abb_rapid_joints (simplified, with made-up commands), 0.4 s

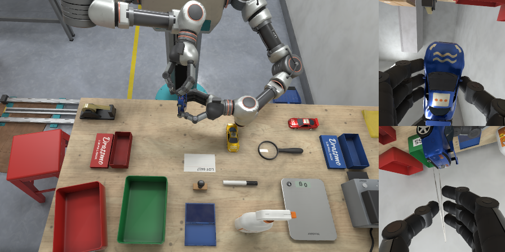R joints 115 11 -98 116 55 -101 27, 610 2 314, 85 -16 -49, 23 97 8, 3, tips 0 -12 145, 23 9 146, 0 9 146, -23 9 147. L joints 57 39 -67 89 -26 44 1, 591 23 188, 2 -100 0, 100 2 0, 44, tips 0 32 144, 23 -30 146, 0 -30 146, -23 -30 146. Torso joints 673. Base. Camera 1058 33 921, -47 2 -88, -3 100 3
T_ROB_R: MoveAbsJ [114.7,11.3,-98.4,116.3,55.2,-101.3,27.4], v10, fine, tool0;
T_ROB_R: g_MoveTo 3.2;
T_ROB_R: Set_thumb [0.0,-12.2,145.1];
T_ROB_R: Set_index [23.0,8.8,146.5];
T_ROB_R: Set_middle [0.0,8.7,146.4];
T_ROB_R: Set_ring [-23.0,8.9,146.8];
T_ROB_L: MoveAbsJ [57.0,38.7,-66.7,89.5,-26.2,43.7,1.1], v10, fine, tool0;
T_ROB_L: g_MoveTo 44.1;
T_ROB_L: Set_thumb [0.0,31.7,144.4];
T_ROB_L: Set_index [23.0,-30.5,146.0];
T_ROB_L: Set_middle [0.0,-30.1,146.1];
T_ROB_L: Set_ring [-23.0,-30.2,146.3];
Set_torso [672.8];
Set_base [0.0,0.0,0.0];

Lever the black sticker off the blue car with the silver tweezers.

T_ROB_R: MoveAbsJ [114.5,10.8,-98.6,114.2,54.8,-100.3,26.2], v30, fine, tool0;
T_ROB_R: g_MoveTo 0.5;
T_ROB_R: Set_thumb [0.0,-11.1,144.8];
T_ROB_R: Set_index [23.0,8.5,146.9];
T_ROB_R: Set_middle [0.0,7.4,146.2];
T_ROB_R: Set_ring [-23.0,7.7,146.7];
T_ROB_L: g_MoveTo 29.1;
T_ROB_L: Set_thumb [0.0,12.0,138.6];
T_ROB_L: Set_index [23.0,-21.3,144.1];
T_ROB_L: Set_middle [0.0,-20.2,144.2];
T_ROB_L: Set_ring [-23.0,-20.1,144.3];
